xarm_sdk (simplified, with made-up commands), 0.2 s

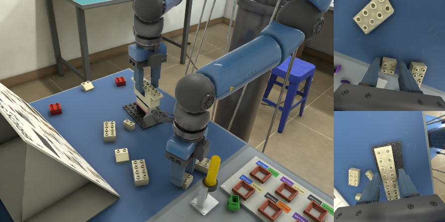R 317 -73 107, 0 0 -100, -99 16 0, 42. L 424 182 30, 0 0 -100, -98 -22 0, 42. Base. Camera 785 456 539, -58 -55 -59, -72 69 7
right.set_servo_cartesian([317.4, -73.2, 107.4, 179.9, 0.0, -99.4])
right.set_gripper_position(378)
left.set_servo_cartesian([423.5, 182.3, 29.6, -180.0, 0.0, -77.2])
left.set_gripper_position(378)
base.move(0.0, 0.0, 0.0)

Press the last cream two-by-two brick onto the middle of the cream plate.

right.set_servo_cartesian([317.0, -73.3, 107.5, 179.8, 0.1, -99.4])
left.set_servo_cartesian([424.4, 184.7, 20.4, -180.0, 0.0, -77.2])
